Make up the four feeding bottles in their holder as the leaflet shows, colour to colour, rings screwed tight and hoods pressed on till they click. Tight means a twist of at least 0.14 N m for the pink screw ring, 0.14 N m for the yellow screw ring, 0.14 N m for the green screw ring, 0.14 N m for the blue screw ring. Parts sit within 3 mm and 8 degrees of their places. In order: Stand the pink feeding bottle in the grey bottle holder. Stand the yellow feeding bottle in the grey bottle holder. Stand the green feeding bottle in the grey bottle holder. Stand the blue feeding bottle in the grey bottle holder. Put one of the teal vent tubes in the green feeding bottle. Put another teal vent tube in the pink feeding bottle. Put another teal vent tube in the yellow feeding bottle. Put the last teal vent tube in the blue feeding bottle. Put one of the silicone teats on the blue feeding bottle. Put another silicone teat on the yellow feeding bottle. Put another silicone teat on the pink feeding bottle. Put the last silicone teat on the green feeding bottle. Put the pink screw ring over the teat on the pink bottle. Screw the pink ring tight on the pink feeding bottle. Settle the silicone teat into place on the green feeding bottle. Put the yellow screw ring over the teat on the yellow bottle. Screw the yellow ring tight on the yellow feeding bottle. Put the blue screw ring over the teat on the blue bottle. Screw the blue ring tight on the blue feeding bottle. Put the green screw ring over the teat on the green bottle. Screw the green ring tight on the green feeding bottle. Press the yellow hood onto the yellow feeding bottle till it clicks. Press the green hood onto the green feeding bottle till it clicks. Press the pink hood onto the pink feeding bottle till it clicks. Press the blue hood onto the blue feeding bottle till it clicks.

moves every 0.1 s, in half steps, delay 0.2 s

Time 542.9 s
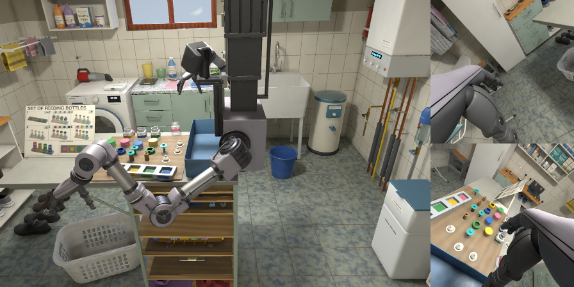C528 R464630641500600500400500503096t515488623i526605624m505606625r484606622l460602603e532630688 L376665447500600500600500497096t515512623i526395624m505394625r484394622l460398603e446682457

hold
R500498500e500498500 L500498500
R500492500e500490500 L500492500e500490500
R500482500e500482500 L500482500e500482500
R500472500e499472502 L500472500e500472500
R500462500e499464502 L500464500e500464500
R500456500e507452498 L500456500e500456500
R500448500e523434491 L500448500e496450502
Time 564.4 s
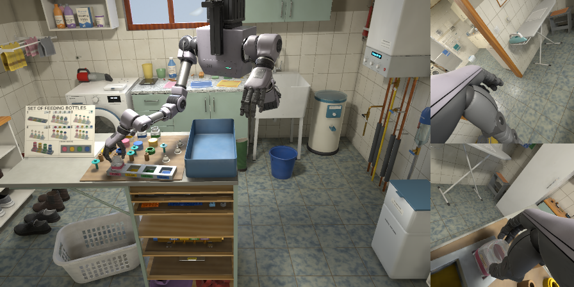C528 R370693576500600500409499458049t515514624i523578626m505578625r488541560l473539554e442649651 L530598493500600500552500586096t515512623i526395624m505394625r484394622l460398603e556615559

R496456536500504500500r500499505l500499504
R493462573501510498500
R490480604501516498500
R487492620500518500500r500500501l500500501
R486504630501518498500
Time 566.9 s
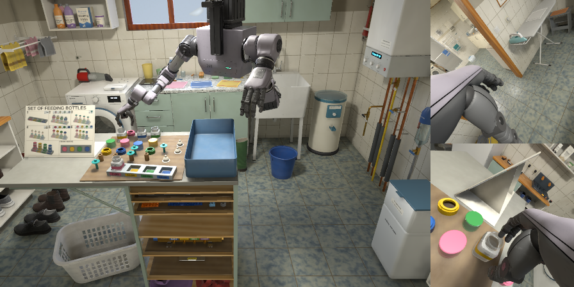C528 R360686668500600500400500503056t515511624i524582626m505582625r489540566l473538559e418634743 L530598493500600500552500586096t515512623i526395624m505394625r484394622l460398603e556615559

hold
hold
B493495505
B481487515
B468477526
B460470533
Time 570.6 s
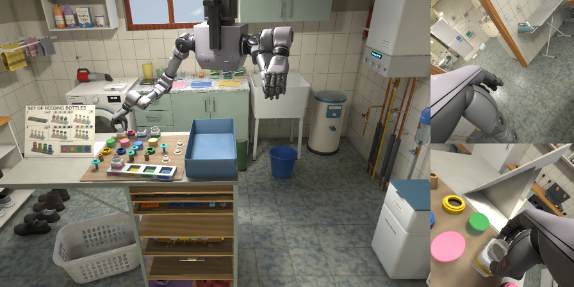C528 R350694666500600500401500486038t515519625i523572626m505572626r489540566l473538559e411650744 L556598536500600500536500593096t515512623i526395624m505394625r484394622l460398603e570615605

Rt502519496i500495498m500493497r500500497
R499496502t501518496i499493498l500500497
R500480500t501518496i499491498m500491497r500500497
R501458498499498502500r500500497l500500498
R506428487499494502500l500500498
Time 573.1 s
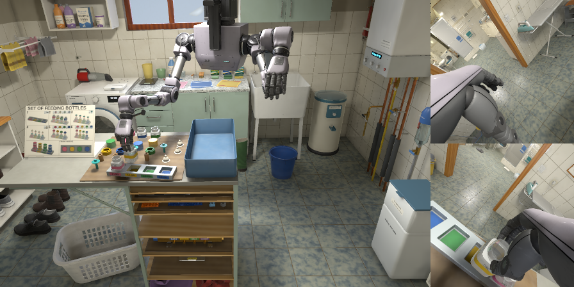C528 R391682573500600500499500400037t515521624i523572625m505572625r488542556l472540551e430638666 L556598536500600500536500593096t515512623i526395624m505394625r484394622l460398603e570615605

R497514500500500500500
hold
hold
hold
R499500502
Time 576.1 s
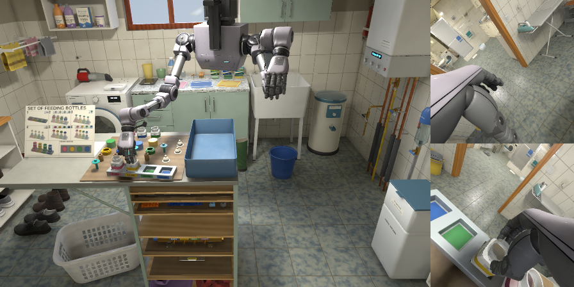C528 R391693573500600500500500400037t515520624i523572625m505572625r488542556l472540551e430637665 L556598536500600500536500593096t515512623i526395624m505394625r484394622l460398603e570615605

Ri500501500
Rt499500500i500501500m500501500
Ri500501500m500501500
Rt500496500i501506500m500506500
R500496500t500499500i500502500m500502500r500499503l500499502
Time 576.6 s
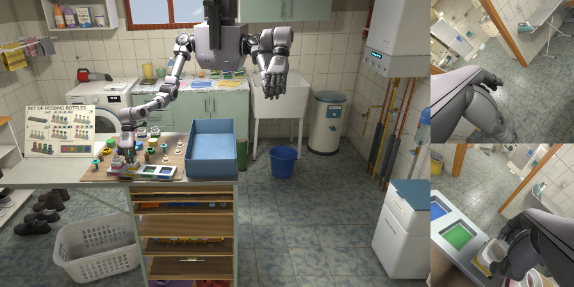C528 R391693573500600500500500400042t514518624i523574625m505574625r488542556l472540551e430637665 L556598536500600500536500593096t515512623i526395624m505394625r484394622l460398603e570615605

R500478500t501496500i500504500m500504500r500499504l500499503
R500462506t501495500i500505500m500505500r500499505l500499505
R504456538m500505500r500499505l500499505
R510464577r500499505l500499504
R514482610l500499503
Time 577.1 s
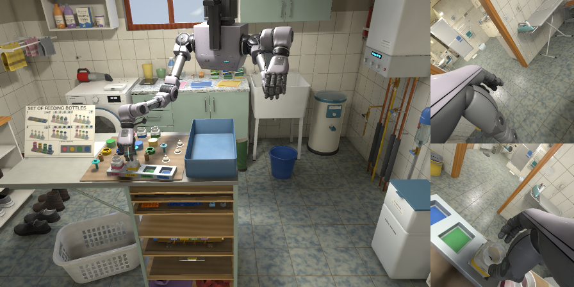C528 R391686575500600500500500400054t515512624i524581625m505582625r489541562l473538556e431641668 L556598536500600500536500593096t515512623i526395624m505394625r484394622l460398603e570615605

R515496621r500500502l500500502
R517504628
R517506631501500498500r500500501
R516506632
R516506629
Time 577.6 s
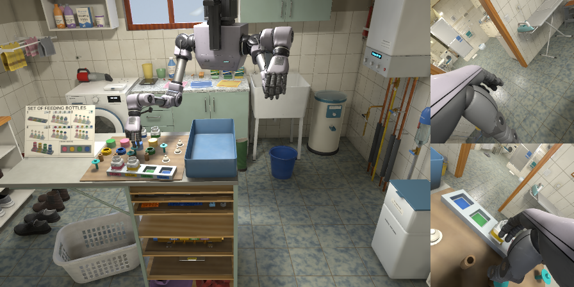C528 R395684607499600499499499400056t515511624i524582625m505582625r489540566l473538559e433658698 L556598536500600500536500593096t515512623i526395624m505394625r484394622l460398603e570615605

R517506631501500498500
R518506633
R516506632
R514506631501500498500
R516506626
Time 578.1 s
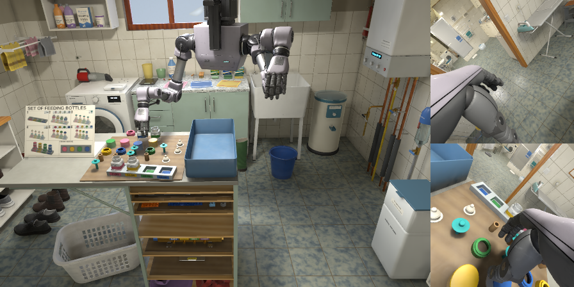C528 R399685641499600499499499400056t515511624i524582625m505582625r489540566l473538559e426659738 L556598536500600500536500593096t515512623i526395624m505394625r484394622l460398603e570615605

R516506619
R514514588500500497500
R508522552
R506518521
hold
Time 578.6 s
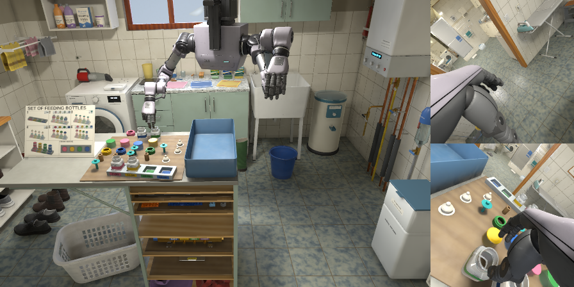C528 R403688666500600499498499400056t515511624i524582625m505582625r489540566l473538559e411635771 L556598536500600500536500593096t515512623i526395624m505394625r484394622l460398603e570615605

R500502500
hold
R500502500
R500510500
R500520500
R500526500
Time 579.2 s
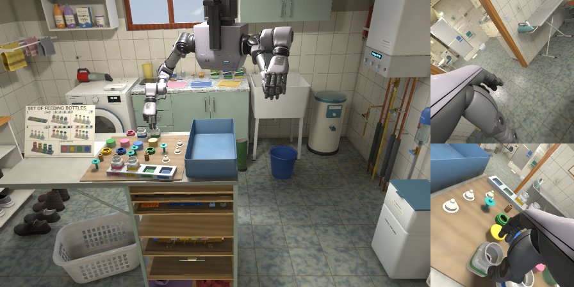C528 R403690667500600500498500400056t515511624i524582625m505582625r489540566l473538559e412636772 L556598536500600500536500593096t515512623i526395624m505394625r484394622l460398603e570615605

R500524500503502500500t500502500i500498500m500498500
R500516500t500506500i500495500m500495500
R501508498500500500500t500509500i499492500m500492500
Rt500511500i499490500m500490500
Rt500511500i499489500m500489500
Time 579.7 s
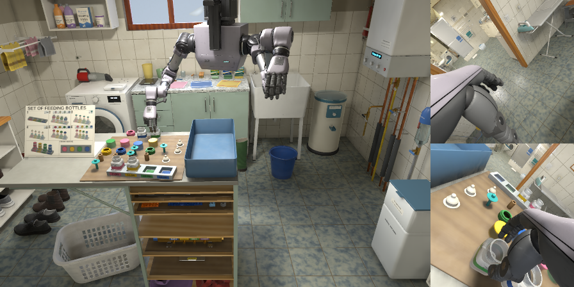C528 R403695667500600500498500400047t515516624i523577625m505578625r489540566l473538559e418641770 L556598536500600500536500593096t515512623i526395624m505394625r484394622l460398603e570615605

Rt500501500i500499500m500499500
Rt501508498i500497499m500498498r500500498l500500498
Rt501516496i500495498m500496497r500500497
Ri500493498l500500497
R500498500t501517497i499490498m500491498r500500497
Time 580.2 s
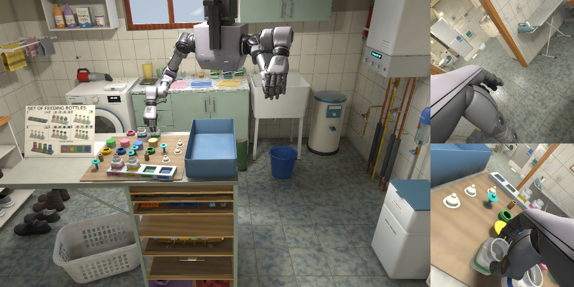C528 R403695667500600500498500400038t515521624i523574625m505573625r489540564l473538558e418641770 L556598536500600500536500593096t515512623i526395624m505394625r484394622l460398603e570615605

R500490500t501513498i499490499m500492499r500500497l500500498
R500482500t501510498i499492499m500494499l500500498
R500486500t502511498r500500497l500500498
Rt502512498l500501498
Rr500501497l500501498
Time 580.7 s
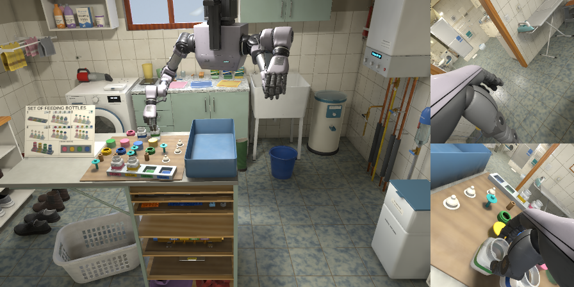C528 R403692667500600500498500400038t515520624i523573625m505572625r489540560l473538555e415639771 L556598536500600500536500593096t515512623i526395624m505394625r484394622l460398603e570615605

hold
Rr500501498l500501498 B500500501
B495495511
B486487528
Rr500501499l500501499 B477478545
B474474553
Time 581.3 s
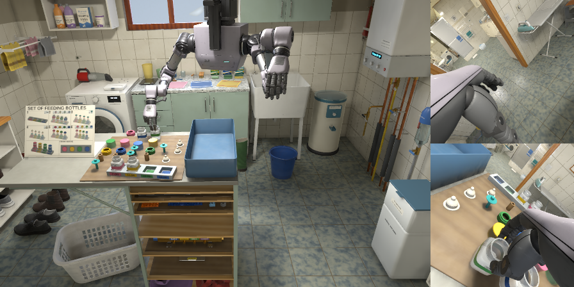C528 R403692666500600500500500400038t515520624i523573625m505572625r488541557l472539552e412639771 L559598538500600500534500594096t515512623i526395624m505394625r484394622l460398603e572615610

B476476549
B482483537
B491492517
hold
R500498497
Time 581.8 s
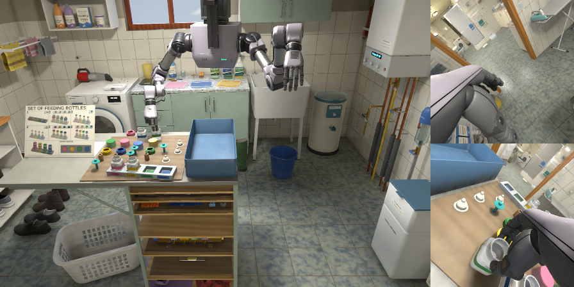C528 R405692665500600501516501401038t515520624i523573625m505572625r488542556l472540551e399639769 L579599563500600500519500598096t515512623i526395624m505394625r484394622l460398603e581615634

hold
hold
hold
R500480500500506500500
R500456497500514500500
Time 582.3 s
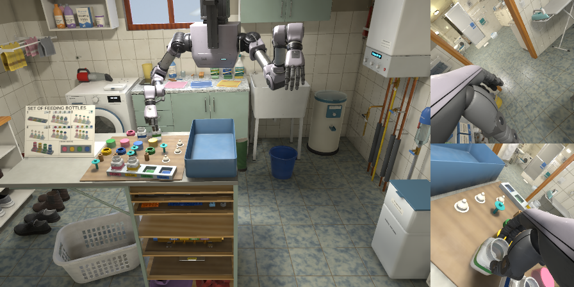C528 R405692664500600500516500401038t515520624i523573625m505572625r488542556l472540551e399639769 L579598562500600500519500598096t515512623i526395624m505394625r484394622l460398603e580615633

R500428487500524500500
R501416472500530500500t501514497r500501500
R501440443499524502500t501516497i499492498m500494498
R505476417500516500500t502518496i499491498m500493498
R512498397501508498500
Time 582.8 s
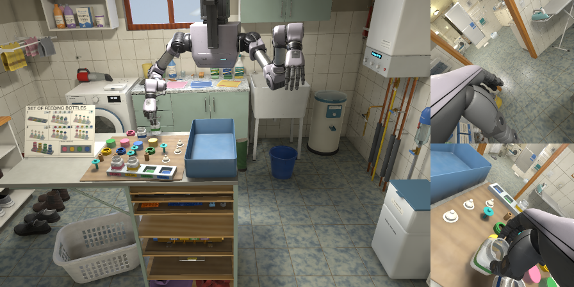C528 R405677660500600500498500400037t515520624i523573625m505572625r488543556l472540551e399642763 L578598562500600500519500598096t515512623i526395624m505394625r484394622l460398603e580615633

R509504384500504500500
R510508377500504503500
R512510376502504501500
R510510374500504500500
R509510376499506502500
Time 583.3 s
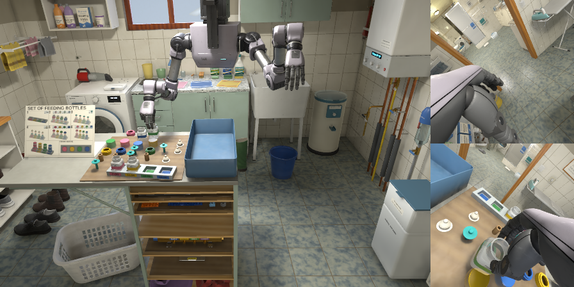C528 R407677632501600500491500400037t515521624i523573625m505572625r488543556l472540551e429663723 L579598562500600500519500598096t515512623i526395624m505394625r484394622l460398603e580615633

R510512377
R510510377499504502500
R507510377499506502500
R507510375497506503500
R508510380497506503500
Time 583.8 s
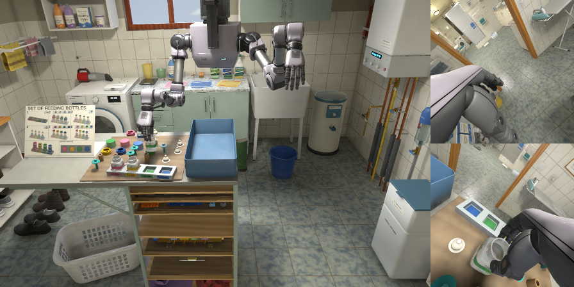C528 R410680597501600501486501401037t515521624i523573625m505572625r488543556l472540551e439656692 L579598562500600500519500598096t515512623i526395624m505394625r484394622l460398603e580615633

R508510380
R507516403499504502500
R505524436
R502526470
R502516488
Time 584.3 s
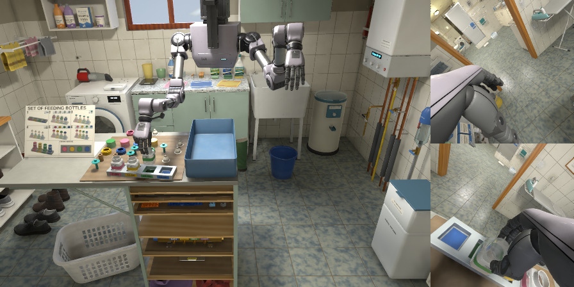C528 R411683572500600501482501402037t515521624i523573625m505572625r488543556l472540551e440642670 L579598562500600500519500598096t515512623i526395624m505394625r484394622l460398603e580615633

R500504497
Rt501511498i500493499m500496499
hold
hold
R499510502m500495499
R499520502
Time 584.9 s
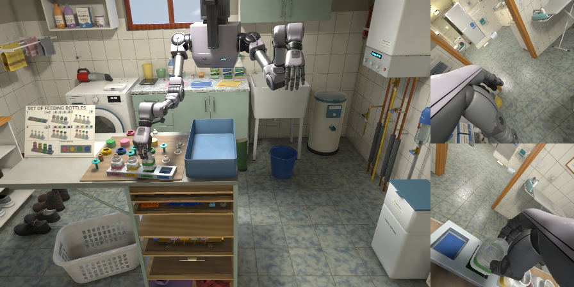C528 R412686569500600500482500402038t515520624i523573625m505572625r488543556l472540551e440641669 L579598562500600500519500598096t515512623i526395624m505394625r484394622l460398603e580615633

R499528502
R500526500
R500524500
R500522500
R500514500
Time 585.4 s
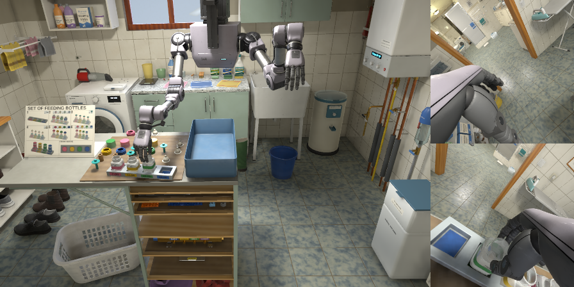C528 R411691569500600500482500402038t515520624i523574625m505572625r488543556l472540551e440641670 L579598562500600500519500598096t515512623i526395624m505394625r484394622l460398603e580615633

hold
hold
Rt501509499i500495499m500496499
R500498500t500503500i500498500m500499500
Rt500499500i500501500m500501500
hold
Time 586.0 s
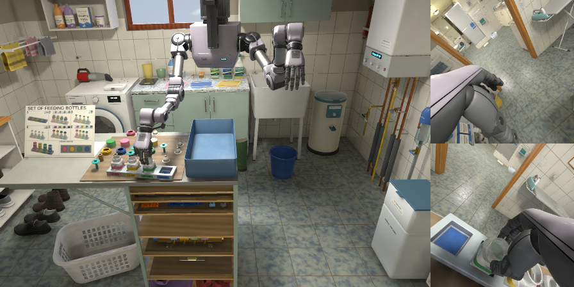C528 R411693569500600500482500402038t515520624i523574625m505572625r488543556l472540551e440641670 L579598562500600500519500598096t515512623i526395624m505394625r484394622l460398603e580615633

Ri500501500m500501500
Rt500499500i500501500m500501500
Rt500497500i500503500m500503500
R500496500t500498500i500501500m500502500
R500480500t500496500i500504500m500505500r500499502l500499502
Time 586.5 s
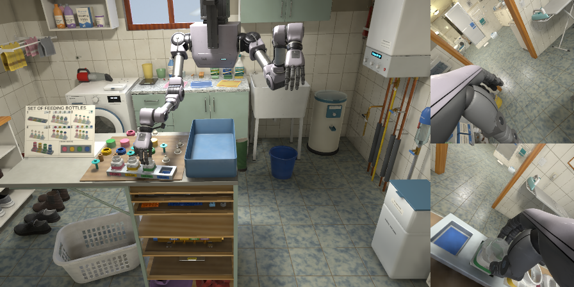C528 R411693569500600500482500402042t515518624i523576626m505574626r488543556l472540551e440641670 L579598562500600500519500598096t515512623i526395624m505394625r484394622l460398603e580615633

R499462504500502500500t500495500i501506500m500506500r500498506l500499504
R492444528500508500500i500505500r500497507l500499504
R483438557500514500500r500498506l500499505
R473460590500520500500r500499504l500499504
R466490610501524498500r500500503l500499504
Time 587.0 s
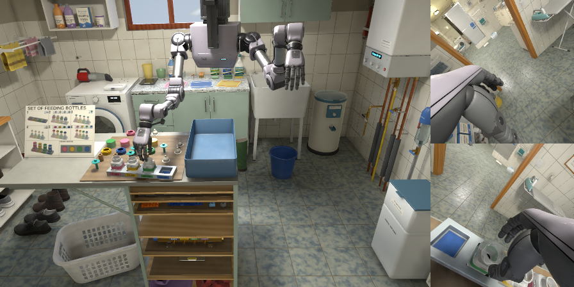C528 R410684573500600499478499402055t515512624i524582626m505582626r489540562l473539555e441645674 L579598562500600500519500598096t515512623i526395624m505394625r484394622l460398603e580615633

R463508623503528500500
R463510623503528500500
R463510623501528498500
R461510622500528500500
R463510621502528501500
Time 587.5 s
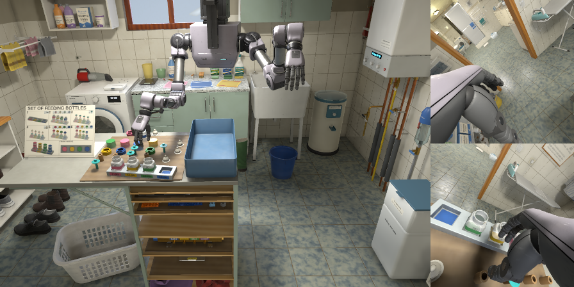C528 R402682602500600499457499410056t515512624i524582626m505582626r489540566l473538559e438659699 L579598562500600500519500598096t515512623i526395624m505394625r484394622l460398603e580615633

R464510619503528500500
R463510623503530500500
R463508621501530498500
R464508622501528498500
R463508621502528501500
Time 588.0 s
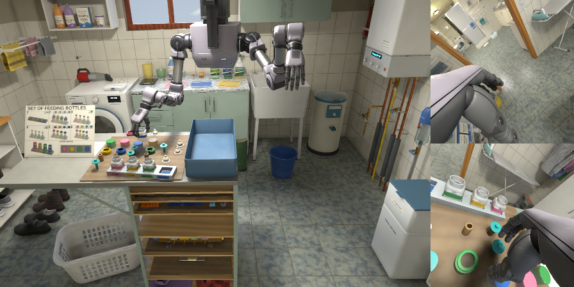C528 R392684633500600499435499424056t515512624i524582626m505582626r489540566l473538559e429663729 L579598562500600500519500598096t515512623i526395624m505394625r484394622l460398603e580615633

R464510619502528501500
R466510610500526500500
R476516580501518498500
R488522545501510498500
R494518519
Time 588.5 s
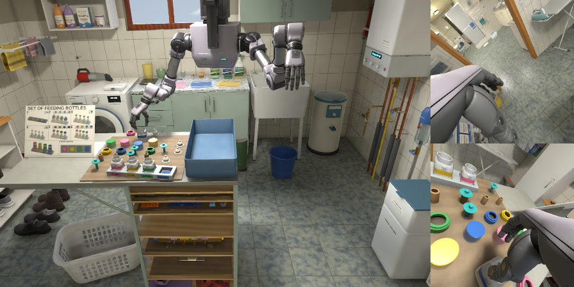C528 R382687665500600499418499443056t515512624i524582626m505582626r489540566l473538559e412651760 L578599563500600500519500598096t515512623i526395624m505394625r484394622l460398603e580615633

R498508506
hold
hold
R499510502
R500520500
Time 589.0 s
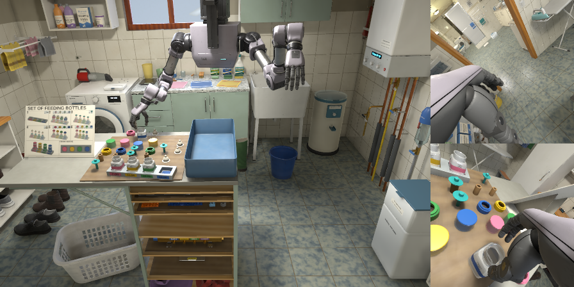C528 R382689667500600500417500444056t515512624i524582626m505582626r489540566l473538559e411650763 L579598562500600500519500598096t515512623i526395624m505394625r484394622l460398603e580615633

R500526500
R498524499t500502500i500498500m500498500
R498516499t500505500i500495500m500494500
R500508500t500509500i499492500m500491500
Rt500511500i499490500m500490500
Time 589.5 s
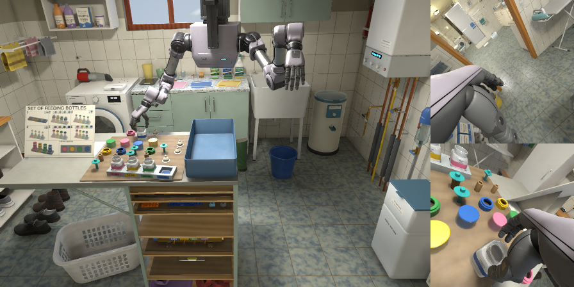C528 R382694667500600500417500444054t515512624i524581626m505581626r489540566l473538559e414652763 L579598562500600500519500598096t515512623i526395624m505394625r484394622l460398603e580615633

Rt500511500i499489500m500494500
Rt500498500i500497500m500499500
Rt501505499i500497499m500496498
Rt501513497i500495498m500493497r500500497l500500497
Rt502519496i499493498m500492497
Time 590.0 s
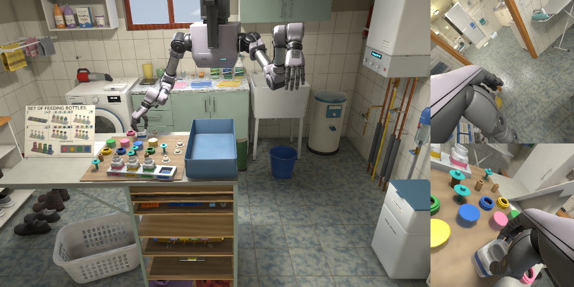C528 R382695667500600500417500444040t515518625i523572626m505572626r489540566l473538559e415652763 L579598562500600500519500598096t515512623i526395624m505394625r484394622l460398603e580615633

R500498500r500500497
R500484500t501518496i499491499m500491498r500500497l500500498
R500468500l500500498
R500450500i499491498r500500497l500500498
R500438500
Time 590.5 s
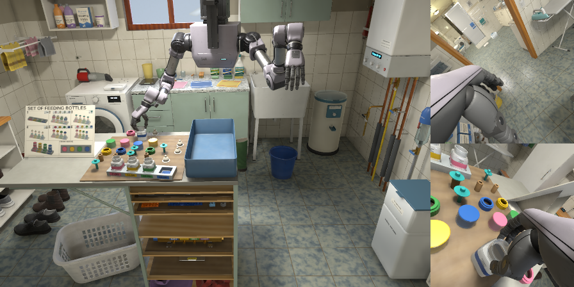C528 R382692667500600500417500444037t515520624i523572626m505572625r489540561l473538555e412650763 L579598562500600500519500598096t515512623i526395624m505394625r484394622l460398603e580615633

R500444500r500501497l500501498
R500460500
R501478498
Rr500501498l500501498
hold
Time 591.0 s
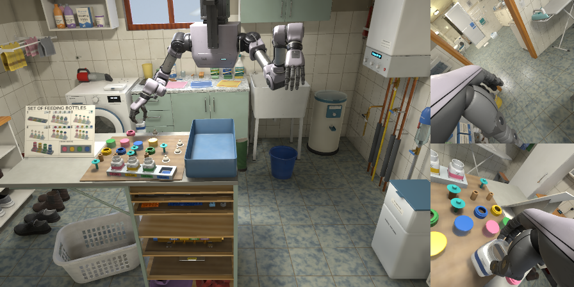C528 R382680667500600500417500444037t515520624i523572625m505572626r488541558l473539553e403645763 L579598562500600500519500598096t515512623i526395624m505394625r484394622l460398603e580615633

hold
B500500501
B501497511
B501491529
B502486545
B502484552
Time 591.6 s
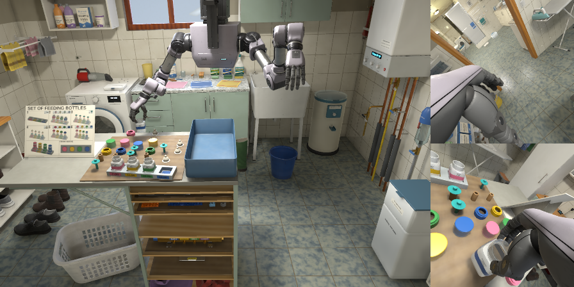C528 R382680665500600500418500443037t515520624i523572625m505572626r488542556l472540551e400645759 L581598564500600500517500598096t515512623i526395624m505394625r484394622l460398603e582615636

B502486547
B501490533
B501496515
hold
hold
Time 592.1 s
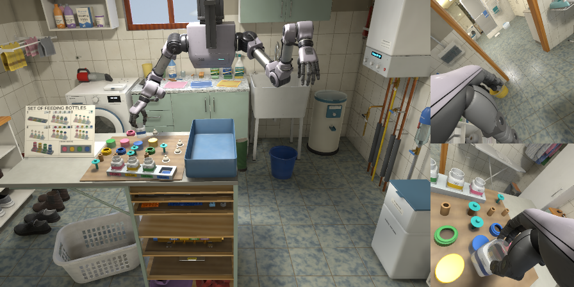C528 R386680647500600500428500431037t515520624i523572625m505572626r488542556l472540551e391645745 L598598578500600500502500600096t515512623i526395624m505394625r484394622l460398603e588615648

hold
hold
hold
R511498481500492500500
R524496457500484500500
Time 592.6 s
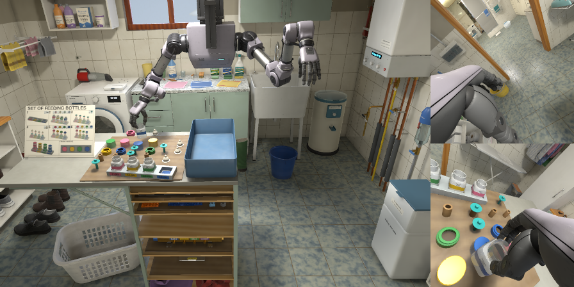C528 R387680647500600500428500431037t515520624i523572625m505572626r488542556l472540551e391645745 L598598578500600500502500600096t515512623i526395624m505394625r484394622l460398603e588615648

R540494429500474500500
R551490407500464500500
R561488392500456500500
R562488387500454500500
R562490390500456500500
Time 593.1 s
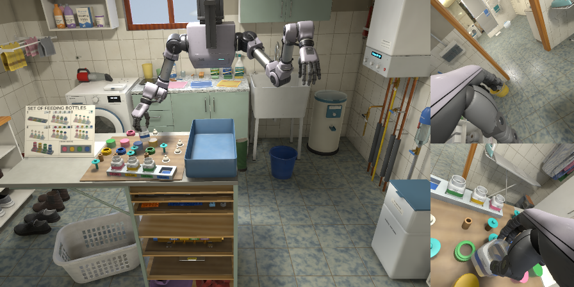C528 R398678628500600500448500414037t515520624i523572625m505572626r488542556l472540551e411660725 L598598578500600500502500600096t515512623i526395624m505394625r484394622l460398603e588615648

R564488389497456500500
R564488389497456500500
R562488387500456500500
R561488389500456500500
R561490389498456499500
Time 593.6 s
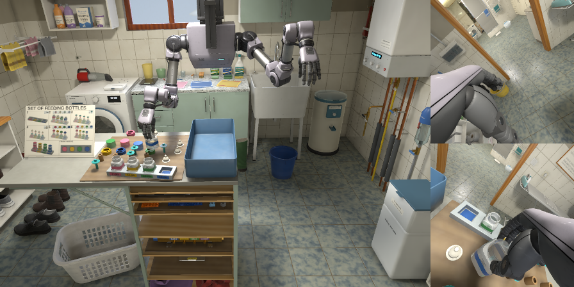C528 R414675599500600500486501401037t515520624i523572625m505572626r488542556l472540551e429661694 L598598578500600500502500600096t515512623i526395624m505394625r484394622l460398603e588615648

R560492390498456499500
R558498392499458502500
R551522409499464502500
R539550433498474499500
R518562463498486499500
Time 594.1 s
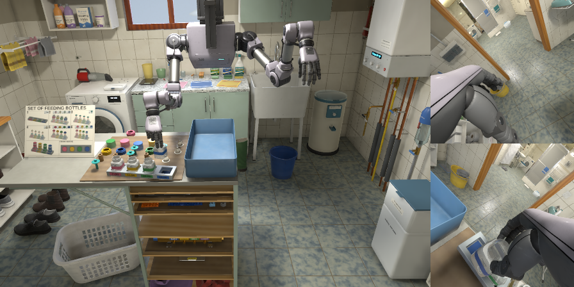C528 R430675570500600501525501403037t515520624i523572625m505572626r488542556l472540551e437649669 L598598577500600500502500600096t515512623i526395624m505394625r484394622l460398603e588615648

R505554485
R500536497
R499516502499500502500
hold
hold
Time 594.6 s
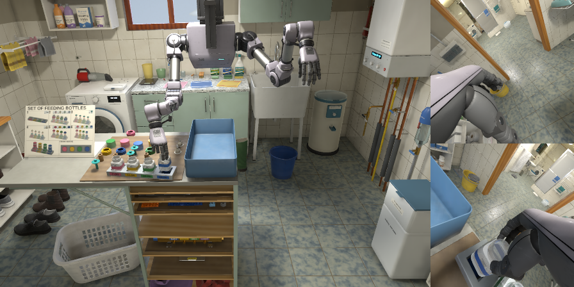C528 R433686565500600500531500405037t515520624i523572625m505572626r488542556l472540551e438646666 L598598578500600500502500600096t515512623i526395624m505394625r484394622l460398603e588615648

R499500502
hold
R499506502501498498500
R500514503500496497500
R500522503
R500526503500498500500
R500526500
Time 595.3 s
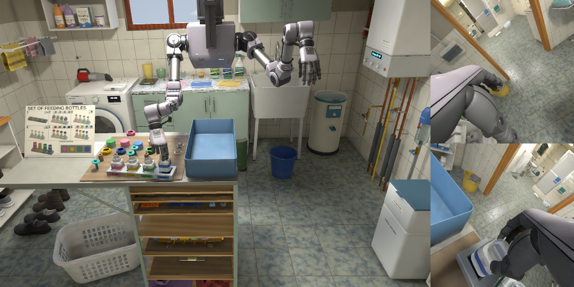C528 R433688566501600500533499406037t515520624i523572625m505572626r488542556l472540551e438647667 L598598578500600500502500600096t515512623i526395624m505394625r484394622l460398603e588615648

R500524500
R500520500
hold
R500502500
hold
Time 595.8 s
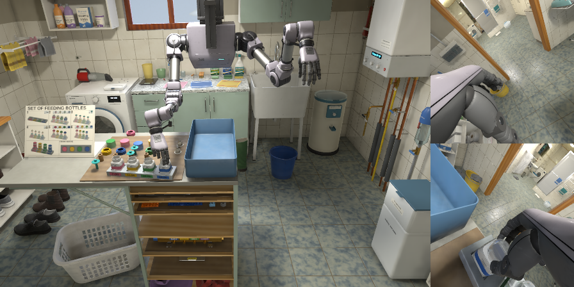C528 R433693566501600500533500406037t515520624i523572625m505572626r488542556l472540551e438647667 L598598578500600500502500600096t515512623i526395624m505394625r484394622l460398603e588615648

hold
Rt501509499i500496500m500495499
R500498500t501500500i500499500m500499500
Rt500499500i500501500m500501500
hold
Rt499500500i500501500m500501500
